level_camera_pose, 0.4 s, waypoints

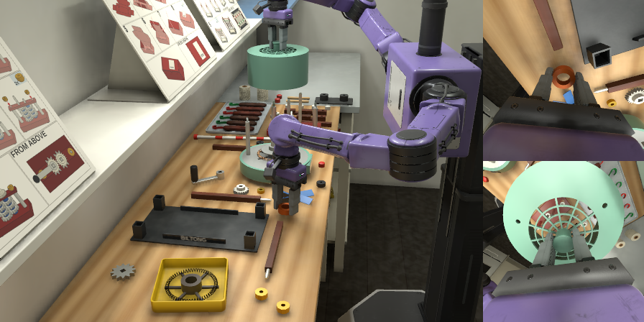R 115 385 1825, 0 100 0, -74 0 67, 35. L 94 671 1190, 0 100 0, -74 0 67, 41. Base. Camera 704, -1 41 91, 100 3 0
R529596706500600500426500567035 L524668547500600500426500567041 B500500500

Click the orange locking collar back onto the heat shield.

R529596706500600501426500567025 L521653562500600500425500566031 B499500500
